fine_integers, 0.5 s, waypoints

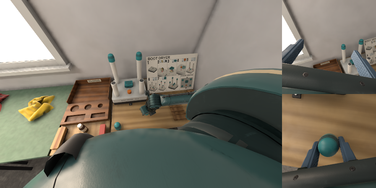R 348 -241 840, 30 -2 -95, -6 -100 0, 42. L 423 144 1418, 80 -57 -18, -59 -71 -38, 110. Base. Head -32 50. Camera 94 -40 1417, 54 -33 -77, -52 -85 0
34762,-24148,84042,30883,-972,4832,4239,42312,14403,141787,20188,-11230,19168,11000,0,0,0,-5521,8796

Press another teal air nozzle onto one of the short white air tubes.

47418,-17282,95413,31173,1749,4702,3321,42349,14420,141770,20189,-11229,19162,11000,0,1,1,-5521,8797
